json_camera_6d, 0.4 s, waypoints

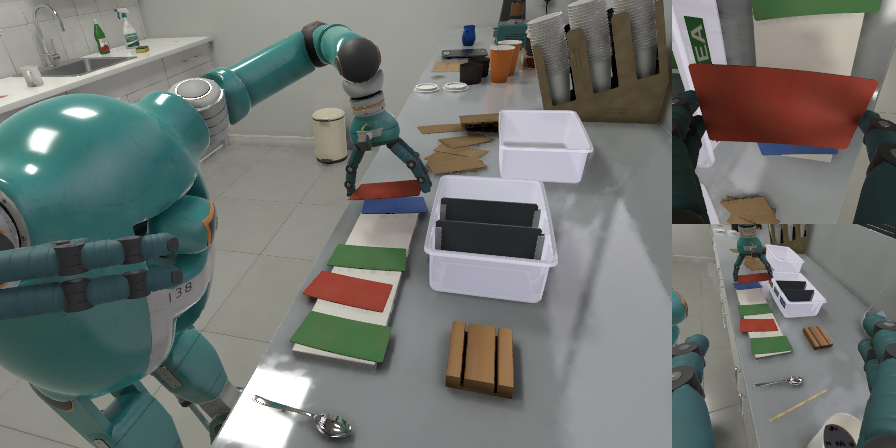R -177 24 355, 66 -16 74, 75 3 -66, 126, tips 0 -75 146, 12 74 147, -12 74 147. L 95 -71 856, 25 85 46, -91 5 41, 126, tips 0 73 145, 12 -76 145, -12 -75 146. Base. Camera 482, -8 -86 -51
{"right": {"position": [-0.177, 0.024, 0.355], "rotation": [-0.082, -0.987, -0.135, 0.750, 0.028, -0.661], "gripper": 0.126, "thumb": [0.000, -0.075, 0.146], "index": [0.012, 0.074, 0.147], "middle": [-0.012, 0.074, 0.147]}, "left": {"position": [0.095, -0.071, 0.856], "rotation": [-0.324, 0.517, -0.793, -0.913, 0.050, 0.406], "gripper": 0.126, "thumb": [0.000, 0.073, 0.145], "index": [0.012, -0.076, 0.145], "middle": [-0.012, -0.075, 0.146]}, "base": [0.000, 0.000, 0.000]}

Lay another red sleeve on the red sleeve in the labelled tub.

{"right": {"position": [-0.176, 0.025, 0.355], "rotation": [-0.081, -0.988, -0.135, 0.750, 0.029, -0.661], "gripper": 0.126, "thumb": [0.000, -0.075, 0.146], "index": [0.012, 0.074, 0.147], "middle": [-0.012, 0.074, 0.147]}, "left": {"position": [0.171, -0.112, 0.829], "rotation": [-0.301, 0.520, -0.799, -0.859, 0.217, 0.464], "gripper": 0.116, "thumb": [0.000, 0.066, 0.148], "index": [0.012, -0.070, 0.147], "middle": [-0.012, -0.069, 0.148]}, "base": [0.000, 0.000, 0.000]}
